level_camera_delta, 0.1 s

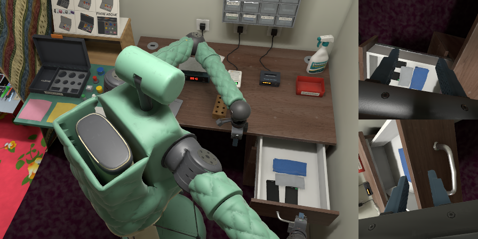R 482 1510 515, 37 60 71, -11 79 -61, 32. L 202 1320 843, -1 100 0, 18 0 98, 60. Base. Camera 1673, -4 81 59, 100 5 0

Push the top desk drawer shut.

R493521492505501497500 L500500500 B500500500
